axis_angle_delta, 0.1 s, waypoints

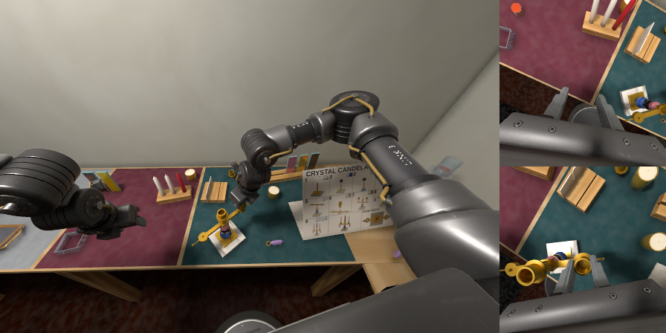R 497 -79 999, 25 17 -95, 54 -84 0, 27. L 457 260 1055, 34 0 -94, 0 -100 0, 52. Base. Camera 131 -21 1521, 71 -18 -68, -25 -97 0

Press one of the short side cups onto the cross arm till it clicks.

right position: -0.1 0.0 0.0; rotation: 0.78 -0.53 -0.32 0.7; gripper: 0.0
left position: -0.1 0.0 0.0
base: 0.0 0.0 0.0
